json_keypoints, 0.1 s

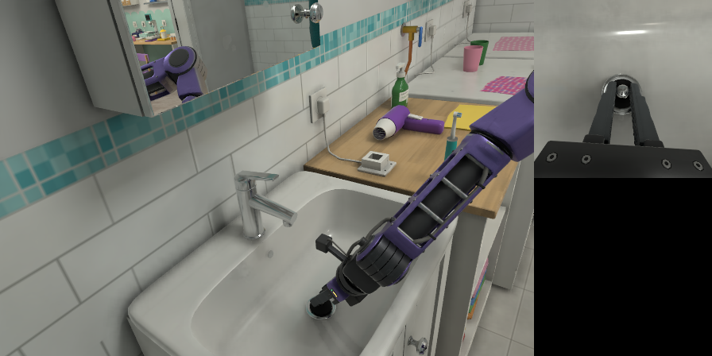R 600 -50 732, 59 -11 -80, -18 -98 0, 19. Camera 282 410 1347, 59 -64 -49, -78 -62 -13
{"arm": {"points": [529.4, -36.9, 827.3, 603.9, -30.7, 731.5, 597.0, -69.2, 731.6]}}

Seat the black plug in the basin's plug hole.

{"arm": {"points": [528.5, -36.6, 827.3, 605.0, -20.0, 731.4, 594.1, -79.8, 731.7]}}
